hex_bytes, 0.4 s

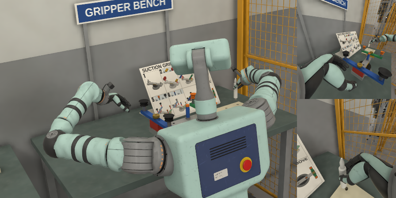R 416 720 1989, -51 71 49, 69 0 72, 14, tips 12 26 105, 17 52 106, 4 51 105. L -131 613 1529, 74 68 -1, 0 -3 -100, 42, tips 13 -12 104, 18 -66 105, 4 -67 105. Base. Camera 845, -3 36 93, 100 7 0

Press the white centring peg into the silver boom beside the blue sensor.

B0E4D36A79517FB69FFFF8128367E48037E27F47FD7F37FC8008008008008008007CB800800800800800800800800800800800800
